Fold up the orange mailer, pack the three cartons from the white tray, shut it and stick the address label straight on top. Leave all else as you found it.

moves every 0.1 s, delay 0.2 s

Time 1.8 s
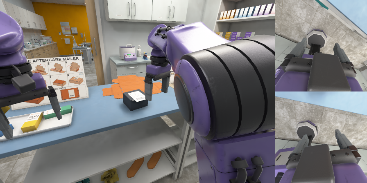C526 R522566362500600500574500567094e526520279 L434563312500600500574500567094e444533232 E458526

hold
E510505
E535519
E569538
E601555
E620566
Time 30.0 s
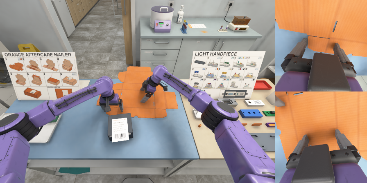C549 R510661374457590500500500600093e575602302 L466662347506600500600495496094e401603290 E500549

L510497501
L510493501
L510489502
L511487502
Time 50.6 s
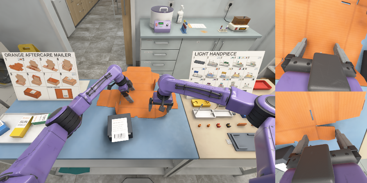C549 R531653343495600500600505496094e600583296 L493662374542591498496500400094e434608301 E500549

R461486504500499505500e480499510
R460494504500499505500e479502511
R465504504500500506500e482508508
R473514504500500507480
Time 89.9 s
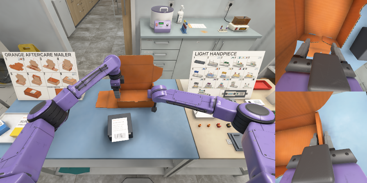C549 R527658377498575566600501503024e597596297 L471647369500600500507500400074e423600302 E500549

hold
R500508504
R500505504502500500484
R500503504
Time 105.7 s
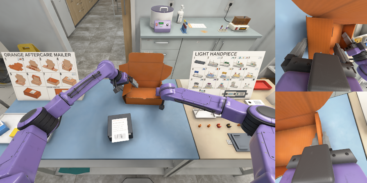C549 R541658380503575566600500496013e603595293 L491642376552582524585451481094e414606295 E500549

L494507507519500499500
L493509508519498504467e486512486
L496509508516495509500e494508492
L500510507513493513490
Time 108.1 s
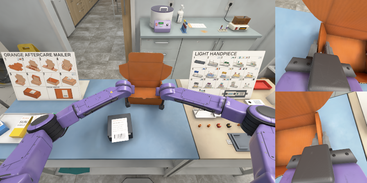C549 R541658380503575566600500496013e602595293 L486655383503574567600499496028e418612294 E500549

L497504502499499501490
L497506503
L496510504499500501500
L498513504
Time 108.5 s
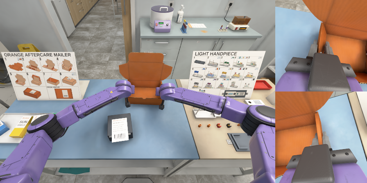C549 R541658380503575566600500496013e602595293 L486655383503574567600500496024e418612294 E500549

L499517504e504507498
L499519503500500501496
L499519502
hold
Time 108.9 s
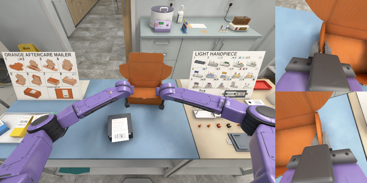C549 R541658380503575566600500495013e602595293 L485656384504574567600500495019e418613294 E500549

hold
L500514502
L500509503500500500491
L500508503501500500491
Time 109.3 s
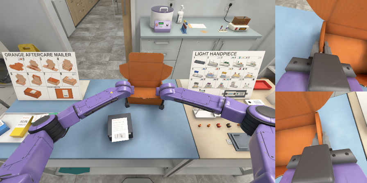C549 R541657381504575566600500495013e602595294 L485657384503575566600500495019e419613295 E500549

L501507503501500500492
L501507503501501500492
L502507503501501500493
hold
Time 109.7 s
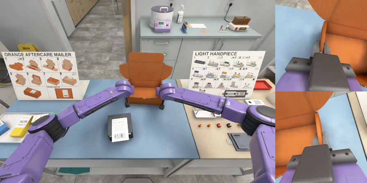C549 R542657380504575566600500495013e603595293 L485657384503575566600500496014e419613295 E500549

hold
hold
L502507503502501500506
L502508503
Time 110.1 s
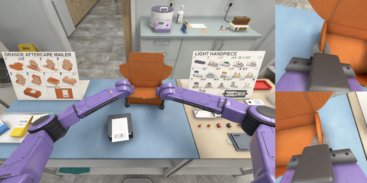C549 R542657380504575566600500495013e603595293 L485657384503575566600500496014e419613295 E500549

L502510503
L502512503
L502514503
L502516503
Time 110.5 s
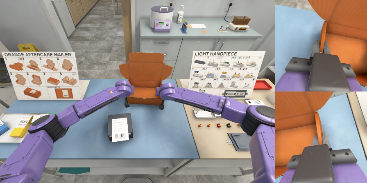C549 R542657380504575566600500495013e603595293 L485657384503575566600500496015e419613295 E500549

L502518503
hold
hold
hold
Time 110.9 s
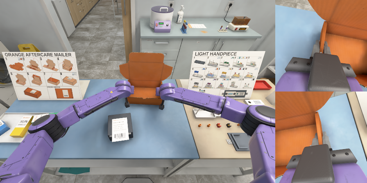C549 R542657381504575566600500495013e603595294 L485657384503575566600500496015e419613295 E500549

hold
hold
L502512502501501500510
L502508502
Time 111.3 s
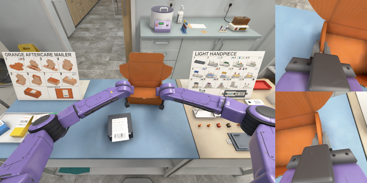C549 R542657381504575566600499495013e602595294 L485657384503575566600500496014e419613295 E500549

L502507503
L501506503
L501510503
L500513503502500500492
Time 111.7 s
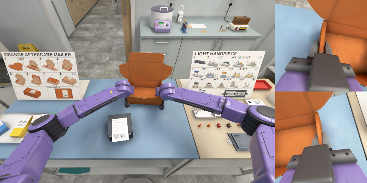C549 R541657380504575566600499495013e603595293 L486657383504576565600500494024e419613295 E500549

hold
hold
L499509503e502506497
L499506503501500501490
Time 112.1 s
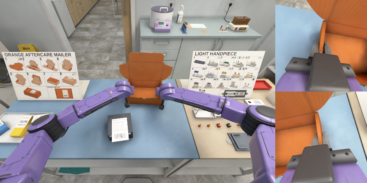C549 R541657380504575566600500495013e602595294 L486658384504575566600499494020e419613295 E500549

L499505503501500501490
L501505503502500501492
L501505503502500501492
L502505503502500501493
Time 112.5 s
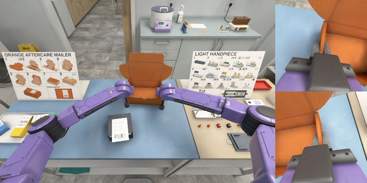C549 R542658380504575566600499495013e603595293 L485658384504576565600499494014e419614294 E500549

L503505503502500500493
L503505503502500500494
hold
L503505503502500499507
L503507502
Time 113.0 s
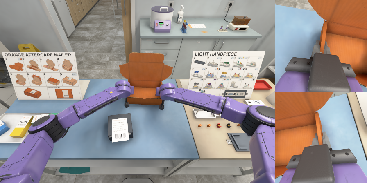C549 R542658380504575566600499495013e603595293 L485658384503576565600500495013e419614294 E500549

L502508502
L502511502502500500500
L502513502
L502515502
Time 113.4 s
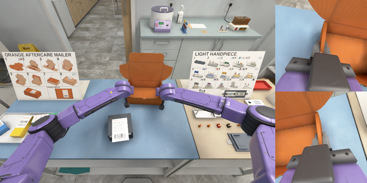C549 R542658380504575566600499495013e603595293 L485658384504576565600500495014e419614294 E500549

L502516502
hold
hold
hold
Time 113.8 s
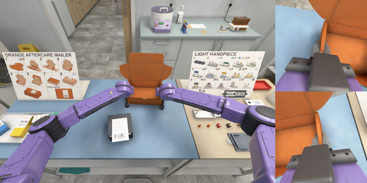C549 R542658380504575566600499495013e603596294 L485658384503575566600500495014e419614295 E500549

R498500502 L501507501
R499497501501499501513 L501499500501500500512
R499495501 L501496500
R500493500 L500493500
R500488497499500500500e504497498 L500488497500500500500
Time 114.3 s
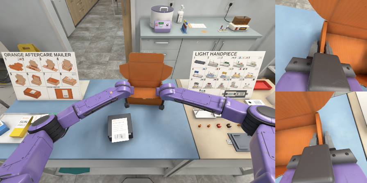C549 R541657379503575566600500496026e603595292 L485658382504576565600500495026e419613293 E500549

R500483493497500500503 L500483493498500500504
R499477489494500500500 L499476489495500500500e496494501
R500472486492501500500 L499471485492500501500e498492503
R499465483490501500500 L499465482490500501500
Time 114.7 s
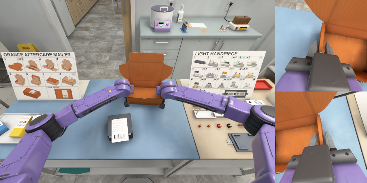C549 R541653378503576565600500496029e604594292 L485653381504576565600500495030e417612294 E500549

R501462480489501500510 L496462479489500501504
R508462476487501501500 L479466478491497500500e483486499
R517465473485500501510e516481490 L460475478494493500503e470491490
R526470470483500501500e519484485 L442486477497490500500e457495480
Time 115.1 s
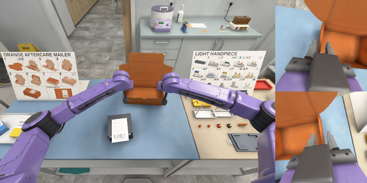C549 R541642372503582557600500495039e606588291 L484642376503582557600500495034e416608295 E500549

R531475467481500501511 L432494476498488500500e451496473
R534478466480500501500 L428499475498487500500e449494468
R533480466480500501500 L427501475498487500505e450492464
R524485475485500501500 L426501475498486500500e452489461
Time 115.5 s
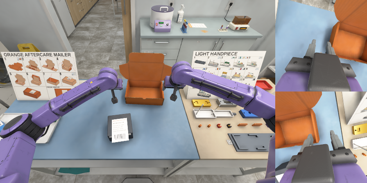C549 R549633363502591541600500494060e612582287 L467637368498584554600499505037e405606290 E500549

L426501474498486500503e455487458
L425501474498486500500e458484456
L425501474498487500500e461480454
L425501475498487500500e464478452
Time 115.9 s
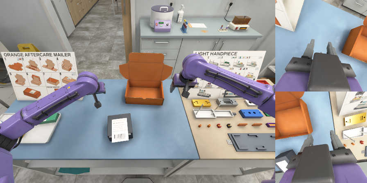C549 R556628355501596527600501495060e617579283 L443637360491585552598499520045e389603278 E500549

L426501474498487500505e468477450
L427500474499487500500
L427500474499487500500
L427500474499487499500
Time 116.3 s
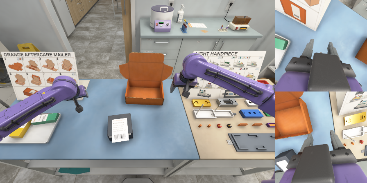C549 R557628355501596526600501494060e617579282 L420638352484586549594499533050e377596262 E500549

L427500474498486499505
L427500474498486499500
L427500474499487500503
L427500475499487500500
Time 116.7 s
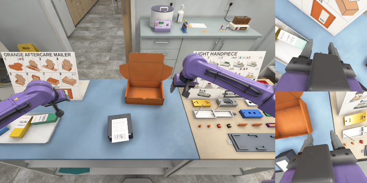C549 R557628355501596526600500494060e617579283 L396638343477586545588499547055e370586246 E500549

L427500474499487500500
L427499474499487500500e501477470
L427500474499487500505e502479474
L427500474499487500500e503481480
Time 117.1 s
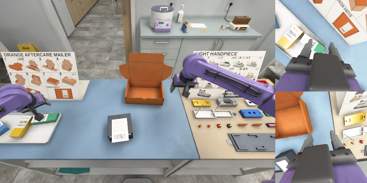C549 R557628355501596526600500494060e617579283 L370638334471587540580499561058e368576231 E500549

L428500474499487500500
L428499474499487500500
L428499474499487500505
L428499474499487500500
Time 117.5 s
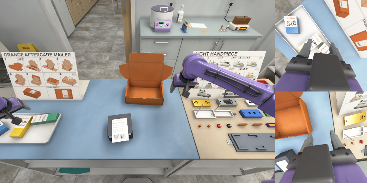C549 R557628355501596526600500494060e617579283 L349638327466588535571499570063e369571226 E500549

L429501474499487500500
L439507478499489500500
L452514482499491500500
L471514489
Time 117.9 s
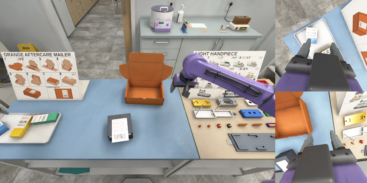C549 R557628355501596526600500494060e617579283 L326638318463588529560500580068e369570224 E500549

L485509494
hold
hold
hold
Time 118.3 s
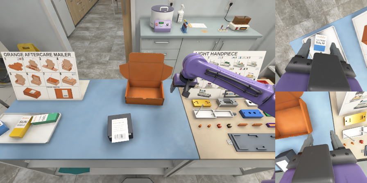C549 R557628355501596526600500494060e617579282 L316642314461588526556500583068e369572225 E500549

hold
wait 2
R501499498
R502499498
L500499500
